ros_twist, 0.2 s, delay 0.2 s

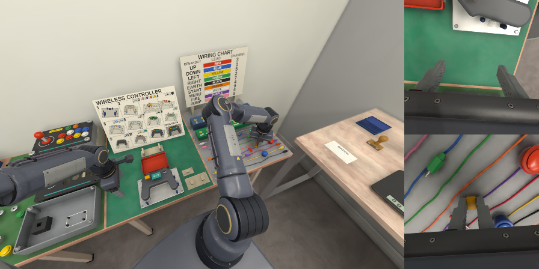R 284 -627 819, 0 0 -100, -80 -60 0, 16. L 460 69 897, 0 -1 -100, -97 25 0, 83. Base. Camera 36 -48 1526, 53 -40 -75, -60 -80 0

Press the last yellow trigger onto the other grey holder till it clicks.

right_twist: {linear: {x: 0.000, y: 0.000, z: 0.000}, angular: {x: 0.00, y: 0.00, z: 0.00}}
right_gripper: {position: 0.007}
left_twist: {linear: {x: 0.021, y: 0.108, z: -0.027}, angular: {x: 0.00, y: 0.00, z: 0.00}}
left_gripper: {position: 0.090}
cmd_vel: {linear: {x: 0.000, y: 0.000}, angular: {z: 0.00}}
